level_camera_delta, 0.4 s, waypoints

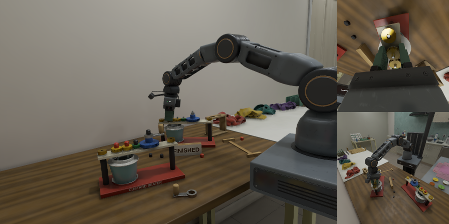R -10 228 1026, -14 99 2, 13 0 99, 30. Base. Camera 365, -1 19 98, 100 6 0

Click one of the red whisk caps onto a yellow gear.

R500496500500500500515 B500500500
